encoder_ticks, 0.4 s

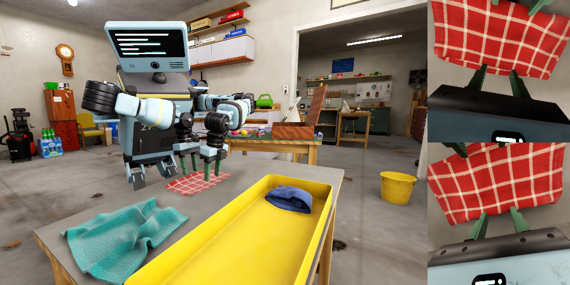R joints 127 11 -108 113 77 -73 87, 415 18 34, 15 5 -99, 30 -95 0, 49. L joints 123 18 -101 84 98 -79 -98, 529 54 36, -14 -4 -99, -30 95 0, 50. Torso joints 296. Base. Camera 1165 -348 302, -83 54 -18, 55 84 -2
3498,2168,824,3328,2924,1222,3039,49,3442,2250,895,3001,3163,1147,930,50,296,0,0,2048

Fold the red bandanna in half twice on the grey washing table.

3482,2163,801,3319,2899,1242,3046,49,3421,2247,886,2994,3139,1169,930,50,296,0,0,2048
